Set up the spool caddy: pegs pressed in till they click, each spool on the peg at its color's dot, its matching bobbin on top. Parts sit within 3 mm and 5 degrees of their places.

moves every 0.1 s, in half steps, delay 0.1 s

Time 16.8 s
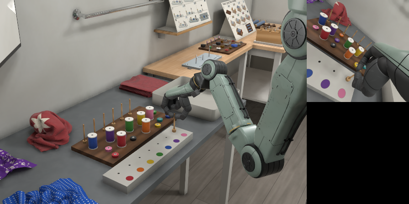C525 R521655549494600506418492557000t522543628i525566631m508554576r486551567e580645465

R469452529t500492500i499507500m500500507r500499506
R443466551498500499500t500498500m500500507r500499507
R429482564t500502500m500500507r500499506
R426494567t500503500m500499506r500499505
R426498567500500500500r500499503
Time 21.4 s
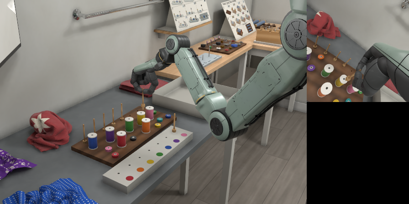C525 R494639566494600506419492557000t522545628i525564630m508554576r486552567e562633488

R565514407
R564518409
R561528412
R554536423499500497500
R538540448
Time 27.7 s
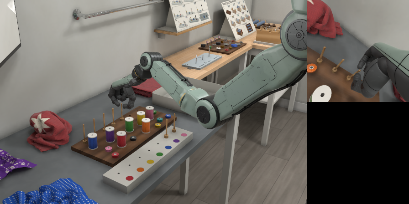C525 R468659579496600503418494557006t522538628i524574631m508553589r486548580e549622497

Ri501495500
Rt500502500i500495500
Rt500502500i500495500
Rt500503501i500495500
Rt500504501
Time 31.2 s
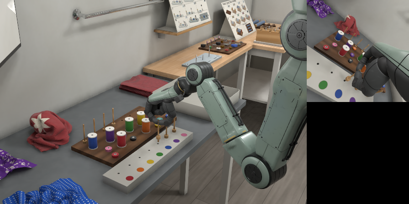C525 R505650527494600506418492557000t522545628i525564630m508554576r486551568e579647456

R499504497
R497508497
R499508497t502507497m500500499r500501500
R500506500
R500506500
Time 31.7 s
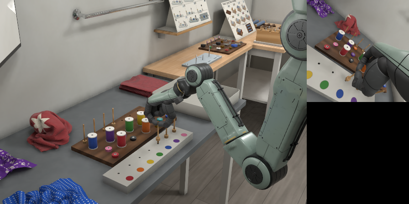C525 R505652526494600506418492557000t523545628i525564630m508554576r486551568e579647455

R500506500
R500506500
R500506500
R500506500
hold
R501506498500500500500
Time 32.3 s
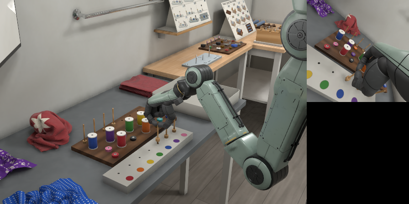C525 R505652526494600506418492557000t523545627i525564630m508554575r486552568e580647455

hold
R500504500
R499496502
R501486503
hold
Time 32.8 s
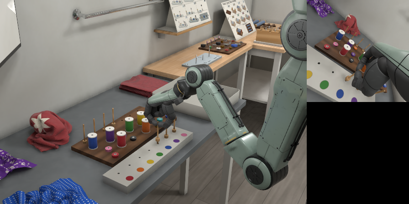C525 R505652526494600506418492557000t523545628i525564630m508554575r486552568e580647455

R500494500
hold
hold
R499504502
R501506503
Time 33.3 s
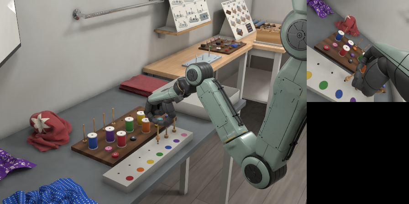C525 R505651527494600506418492557000t523545628i525564630m508554575r486552568e579647456

R501506503
R500506500
R500506500
R500506500
R500506500
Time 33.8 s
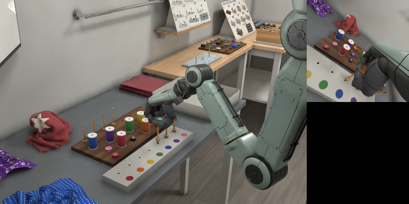C525 R505652527494600506418492557000t523545628i525564630m508554575r486552568e580647455

R501506498
hold
R500502500
hold
hold
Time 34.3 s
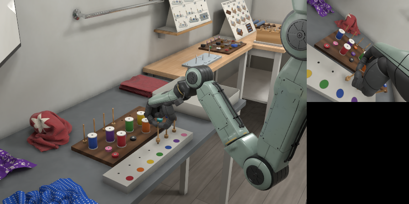C525 R505653527494600506418492557000t523545627i525564630m508554575r486552568e580647455

R499504502t502512494i502488494m500500502r500500501
R500506504t503520489i504482488
R500508504t503522487i504480486m500500501
R499510502m500500499r500500499
R500514500i505479486
R500516500
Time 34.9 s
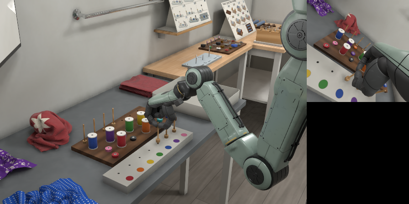C525 R505654527494600506418492557000t523545627i525564630m508554576r486552568e580647454

R500518500
R500520500500500500500
R500522500
R500518500
hold
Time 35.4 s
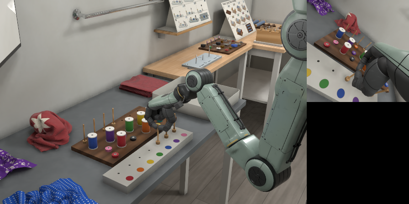C525 R505656527493600506418491557000t523545627i525564630m508554576r486552567e581647453

hold
hold
R500510500t501511495i502489494
R500506500t500500501i500499500
R499502502t500499500i500501500
R499500502
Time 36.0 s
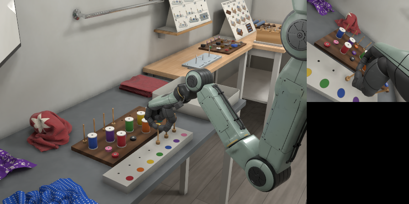C525 R505656527494600506418492557000t522544628i525565631m508554576r486552567e581647453

R501498503t500499500i500501500
R500492500t500499500i500501500
R497470501t500495500i499505500m500500501r500500501
R493450508t500491501i499509499m500499506r500498505
R469454529498500499500t500493501i499508500m500498509r500497508
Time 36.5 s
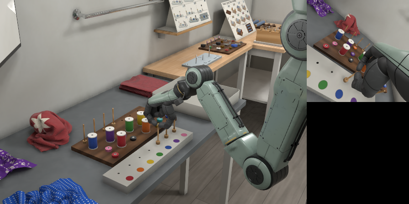C525 R505651528494600506418491557002t522540628i524569631m508554577r486551568e580647455

R443466551t500498500m500498509r500497508
R430482563t500502500m500500507r500499506
R427492566t500503500m500500503r500500504
R427496566500500500500m500501502
R426496567500502500500m500501502
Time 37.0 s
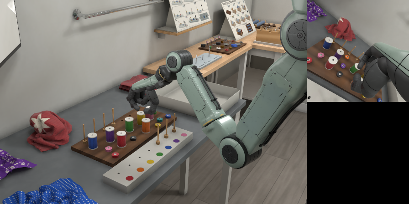C525 R488645542495600505418493557007t522538628i524575631m508552588r486548579e565641471

R425498569r500500501
R426500567m500500501
R427504566500500500500
R430512563
R443538553
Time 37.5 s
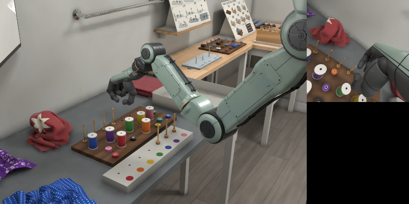C525 R466646563496600503418496557006t522539628i524575631m508552590r486548580e547626490

R460564536
R480564518501500503500
R493548506
R502526501
R503510499
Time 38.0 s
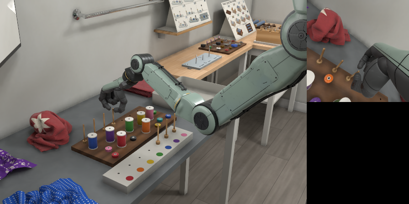C525 R460659568496600503418495557006t522539628i524575631m508552590r486548580e546624491

hold
hold
Ri500498500
R501500498t500504500i501495500
hold
Ri501495500
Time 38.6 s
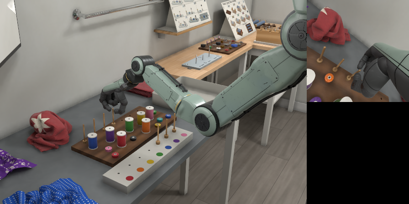C525 R460659567495600503418494557003t522540628i524572631m508552590r486548580e546625491

Rt500503500i500495500
Ri500495500
Rt500503500i500495500
Rt500504500i501496500
Rt500501499i500498499
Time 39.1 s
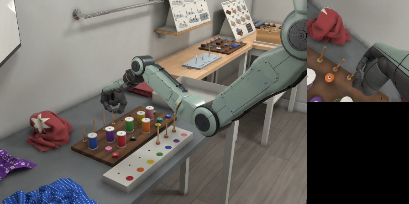C525 R460659567495600503418494557000t522544629i525565632m508552589r486548580e546625491

Rt501503498i501496497m500500497r500500497
Rt501506496i501494495m500500496r500500496
hold
Rt501507497i501493497m500500496r500500497
Rm500500496r500500497
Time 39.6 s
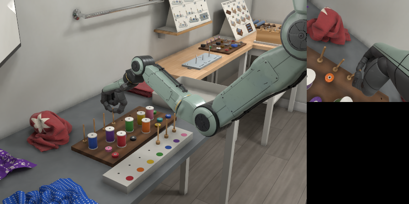C525 R460659567495600503418494557000t522545628i525564630m508552585r486548576e546625491

Rm500500496r500500497
Rm500500496r500501497
Rm500500496r500501497
R500498500
R501486498m500501497r500501497
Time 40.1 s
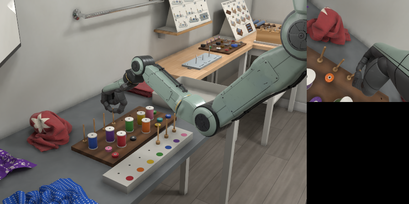C525 R460659567495600503418494557000t522545628i525564630m508553579r486549571e546625491

R501470496
R507452488502500501500
R518444475m500501499r500502498
R534448453
R548460433
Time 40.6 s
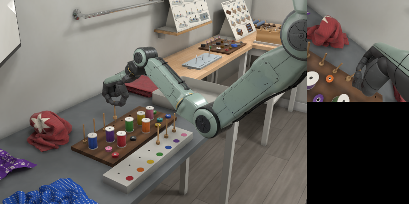C525 R463648563494600504418493557000t522545628i525564630m508554576r486551568e547626490

R556482419
R559500416500500500500
R561510417
R559514416
R559514416
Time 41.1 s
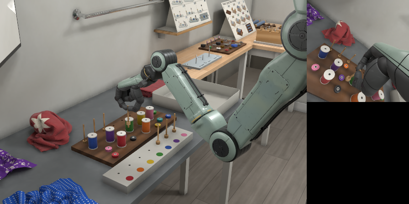C525 R479645541493600506418491557000t522545628i525564630m508554576r486552567e558637475

R560514414499500497500
R559516416
R557516421
R544516438
R529514460500500500500
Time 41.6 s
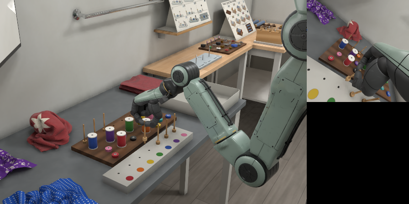C525 R495649518494600506419491557000t522545628i525564630m508554576r486552567e576646454

R514510480
hold
R500500500
hold
hold
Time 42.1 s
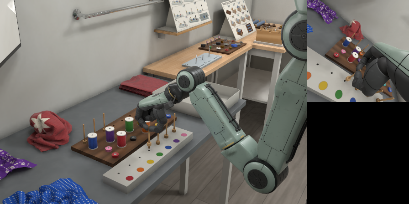C525 R497650515494600506419491557000t522545628i525564630m508554576r486552567e579647452

R501504498
R499508497
R499508497
R501506498
R500506500
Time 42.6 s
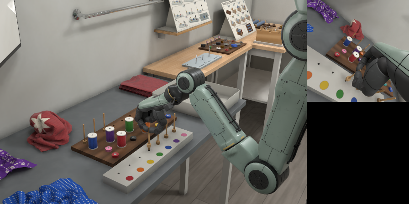C525 R497652515494600506419491557000t522545628i525564630m508554576r486552567e580647451

R500506500
R500506500
R500506500
hold
hold
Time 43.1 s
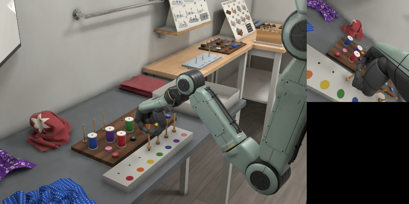C525 R497653515494600506419491557000t522545628i525564630m508554576r486552567e580647451

hold
R501504503t502513494i502488493m500499501r500499502
R502506507t503520489i504482488
R502508505t504522487i503480485r500500501
R501510503t504522487i501479485r500500499
R500514500m500501499
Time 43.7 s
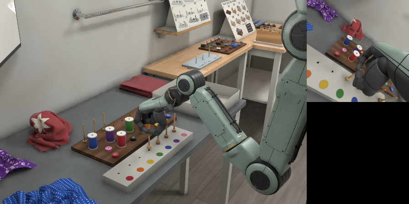C525 R497654516493600506419491557000t521546628i526564631m508553577r486551569e581647451

R500514500t506522487r500500499
R500518500
R500520500
R500522500
R500518500
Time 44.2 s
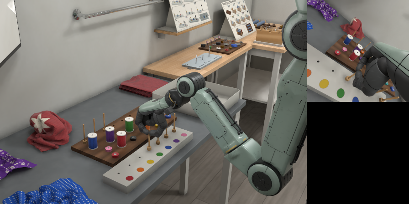C525 R497656516493600506419491557000t521546628i525564631m508554576r486551567e582647450

R500518500
hold
hold
R500510500t503517491i503483489
R500506500t501506498i501494497
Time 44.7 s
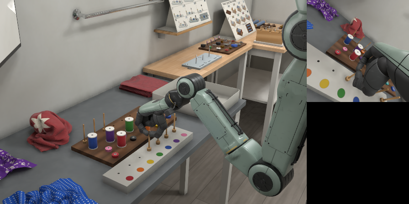C525 R497656515493600506419491557000t521546628i525564631m508554576r486551567e582647450

R500502500t500499500i500500501
R500500500i500501500
Rt500499500i500501500
R499494502t500499499i500501499
R499472502t500497500i499503500
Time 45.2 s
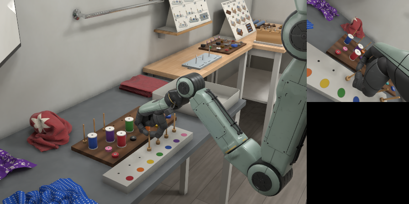C525 R497655515494600506419492557000t521544628i525566631m508554576r486551567e581647450

R493450508t501492501i499509499m500499504r500499503
R467452528498500499500t501492501m500498508r500499506
R444464549t501496501i499505500m500498509r500499506
R430480563t501500500m500500507r500499507
R426492567t500502500m500500505r500499506
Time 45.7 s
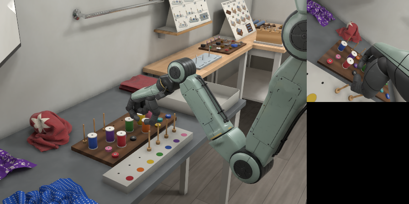C525 R486645525494600505418493557008t522537629i524575631m508552585r486550575e567643463

R426496567500500500500m500500504r500499505
R427496566500500500500t500501500
R426498567500500500500
R426500567
R426502567
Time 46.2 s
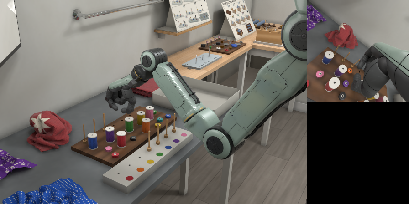C525 R466645544496600503418495557006t522538629i524575631m508552589r486549579e550633479

R429512564501500503500
R443540551
R460564536
R480564518502500501500
R494546504
